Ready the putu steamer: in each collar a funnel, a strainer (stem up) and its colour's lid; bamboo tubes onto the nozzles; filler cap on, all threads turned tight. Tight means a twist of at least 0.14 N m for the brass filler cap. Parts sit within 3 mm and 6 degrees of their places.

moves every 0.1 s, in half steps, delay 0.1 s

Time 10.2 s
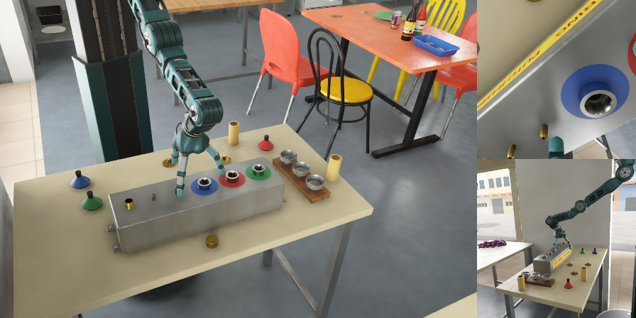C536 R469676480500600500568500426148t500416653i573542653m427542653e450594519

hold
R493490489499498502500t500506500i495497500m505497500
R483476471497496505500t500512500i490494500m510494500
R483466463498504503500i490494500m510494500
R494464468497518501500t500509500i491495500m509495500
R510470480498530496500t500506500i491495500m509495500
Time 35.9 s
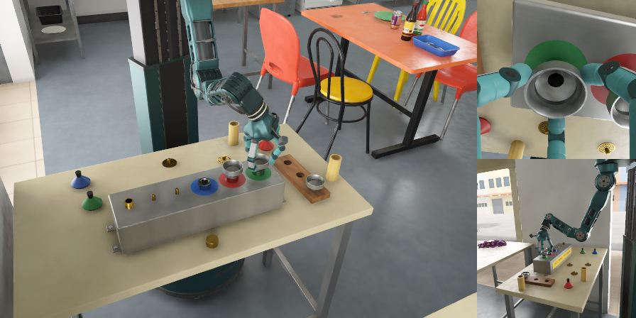C536 R517671489500600500400500492052t500465652i530517652m470517652e478638545

Ri486490494m514490495
Ri486490494m514490495
Rt500509497i489492496m511493496
Rt500503499i496497499m504497499
R500500500t500499500i501500500m499500500
Rt500499500i501501500
Rt500498500i501501500m498501500
Rt500498500i502501500m498501500
R500498500t500495500i504503500m496502500
R500484500t500496500m496502500
R502468501t500498500
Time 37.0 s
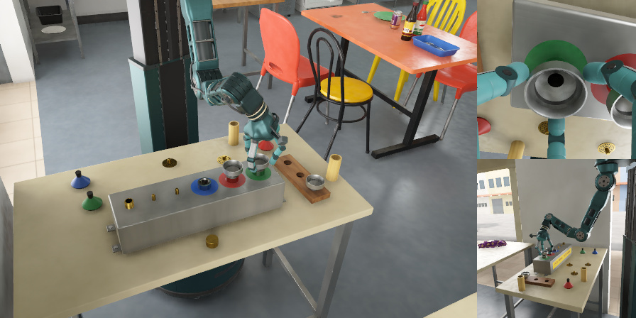C536 R517671489500600500400500492060t500461652i533519652m467519652e477638545

R506458501t500497500i503502500m496502500
R515458502
R533466504
R552476507
R565496509
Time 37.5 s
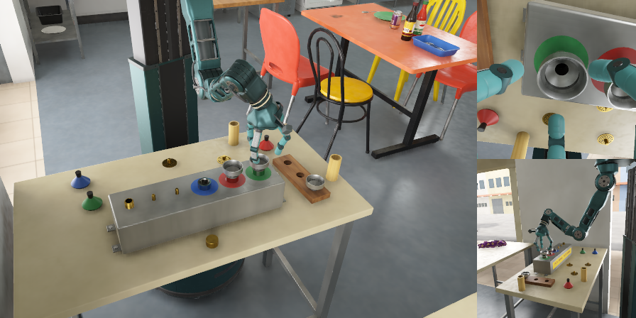C536 R520662490500600500400500492070t500457652i537521652m462522652e480636541

R572514509
R579534513
R583546514
R584552512
R581552510
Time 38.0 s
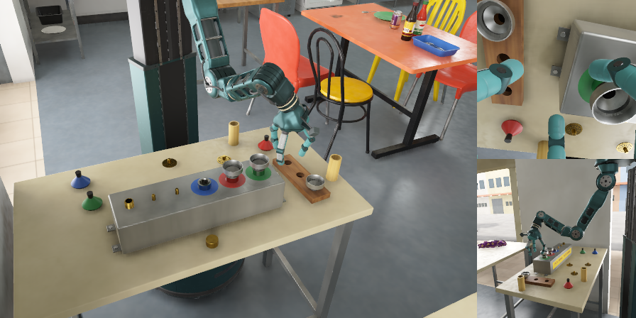C536 R539666492500600501400500492070t500456652i537522652m462522652e488634542

R574548510
R565544509
R554536508
R545530507
R535522505
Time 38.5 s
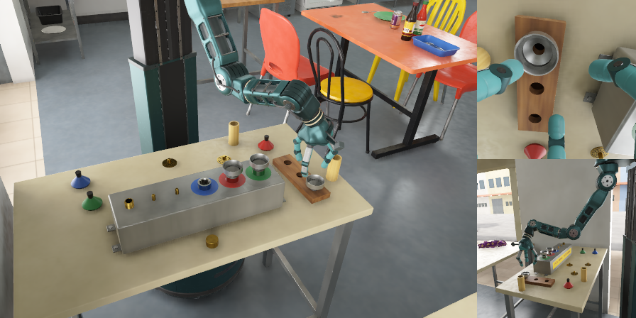C536 R557678495500600501400500492070t500456652i537522652m462522652e496631542

R523518505
R512510503
hold
R500500500
hold
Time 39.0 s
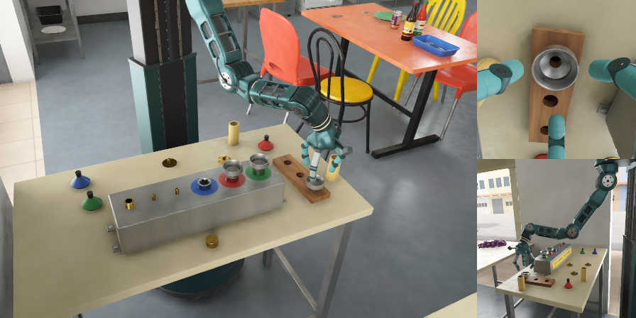C536 R562682496500600500400500492070t500456652i537522652m462522652e499630542

hold
hold
R500512500
R500526500
R500538500
R502542501t500502500i498499500m502499500
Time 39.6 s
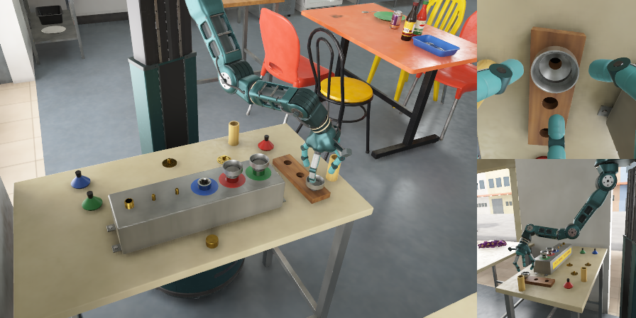C536 R562684496500600500400500492070t500456652i537522652m462522652e499630542

R502538501t500508500i493496500m507496500
R499532502t500505500i497498500m504498500
R500524500t500504499i495497499m505497499
R499518502t500501500i499499500m501500500
Rt500504501i497498501m503498501
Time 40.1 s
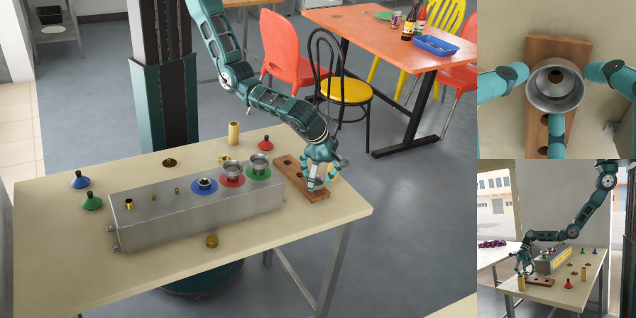C536 R562693496500600500400500492060t500462652i533519652m467519652e499630542

Rt500503501i497498501
Rt500504500m504498500
Ri497498499
Rt500508498i491495497m510494497
Rt500513496i484491494m516491494
R500498500t500514495i483490493m517490493
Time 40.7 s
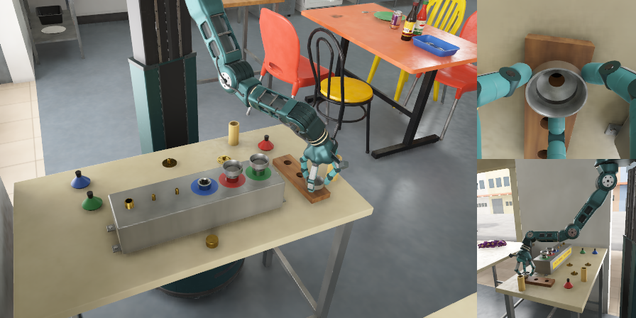C536 R562694496500600500400500492054t500465653i530518653m469518653e499630542

R500482500
R500466500t500513496i484491494m516491494
R498454496
R491452492
R478450482500504500500
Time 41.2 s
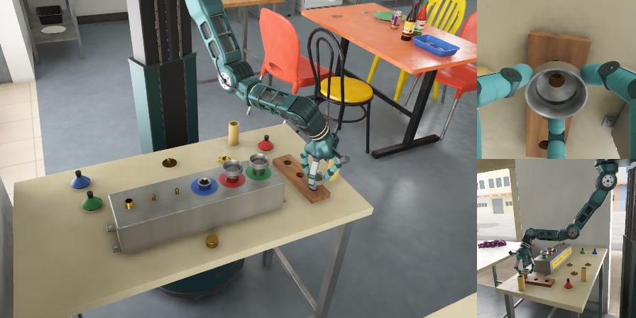C536 R562689496500600500400500492052t500466652i529517652m470518652e499630542

R463450472500506500500
R447444465502508501500
R436436458502510501500
R429432456499512502500
R425432458499514502500
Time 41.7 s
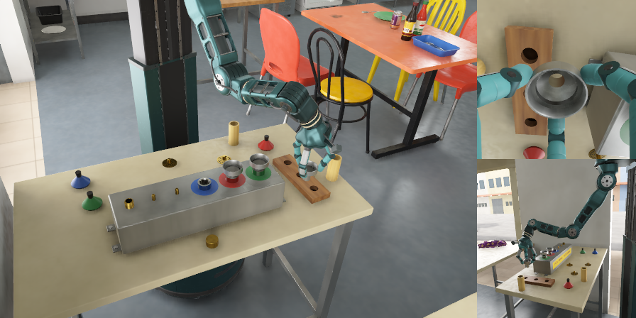C536 R552675489500600500400500498052t500466652i529517652m470518652e495630539

R421436461502516501500
R415438462502518501500
R410444463500518500500
R408448467499520502500
R404456469499522502500
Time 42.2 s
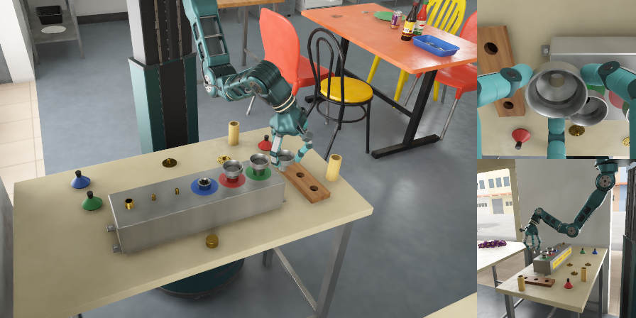C536 R531658479501600500401501512052t500466652i529517652m470518652e487630534

R400462471502524501500
R394474477502524501500
R392486480500524500500
R394504489499522502500
R398516493501520503500
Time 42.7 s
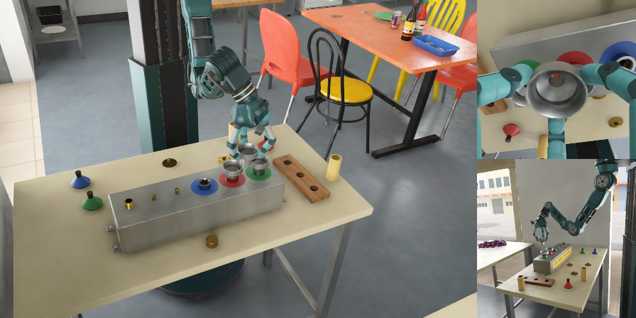C536 R505650472501600500405501532052t500466652i529517652m470518652e476630530

R409528498502518501500
R423536502500514500500
R441540504499508502500
R455538505499504502500
R468532502
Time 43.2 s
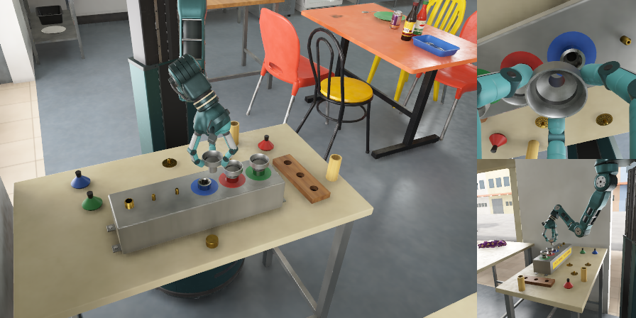C536 R483657472500600500411500545052t500466652i529517652m470518652e466634535

R479526503500502500500
R490512501
R497504501
hold
hold
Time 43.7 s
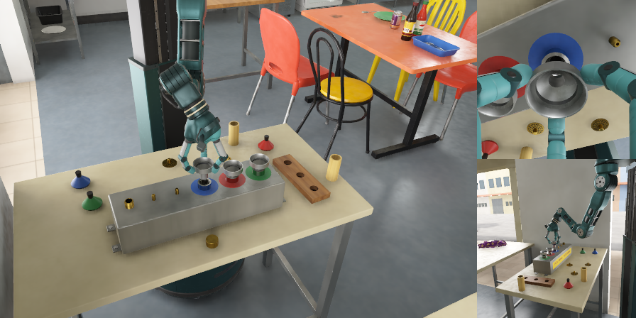C536 R478662472500600500411500546052t500466652i529517652m470518652e464636538

R503506499
R503514499
R502518501
R502520501
R500520500
R500518500
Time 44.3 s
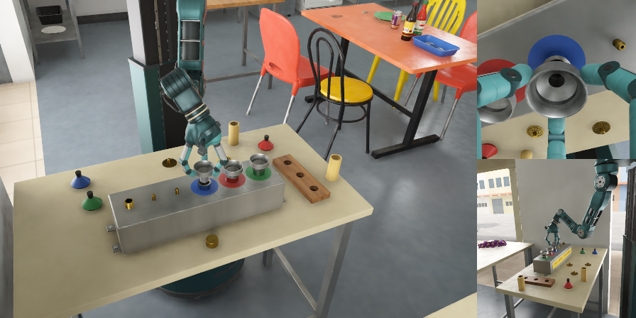C536 R478666472500600500411500546052t500466652i529517652m470518652e464637540

R500518500
R500518500
R500514500
R500510500
hold
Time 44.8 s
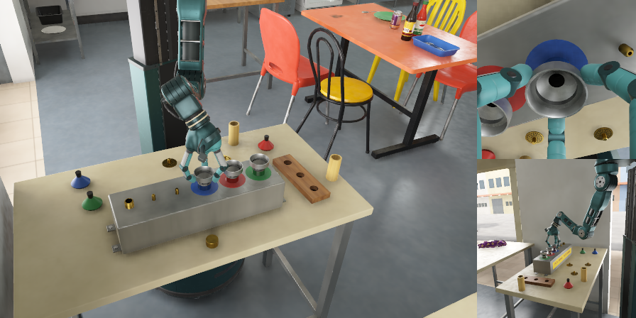C536 R478670472500600500411500546052t500466652i529517652m470518652e464637541

hold
R500502500t500510497i488493496m512492496
R500502500502500501500t500503499i496498499m504497499
Rt500499500i501500500m499500500
Rt500499500i501501500
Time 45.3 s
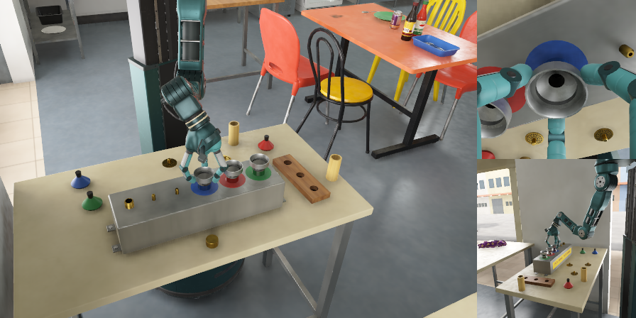C536 R478671472500600500411500546053t500465652i530517652m469518652e464637541

Rt500498500i501501500m499501500
R500498500t500498500i502501500m498501500
R500484500t500495500i504503500m496502500
R499468502m496502500
R496466510500502500500
